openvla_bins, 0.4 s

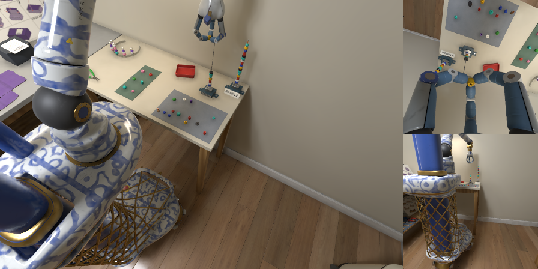R 28 -353 720, -5 54 84, -75 -57 32, 12, tips 0 -14 131, 12 7 131, -12 7 131. Base. Camera 1479, 6 -54 -84

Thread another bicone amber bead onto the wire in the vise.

143 116 127 128 128 128 0 128 128 128 128 128 128 128 128 128 128 128 128
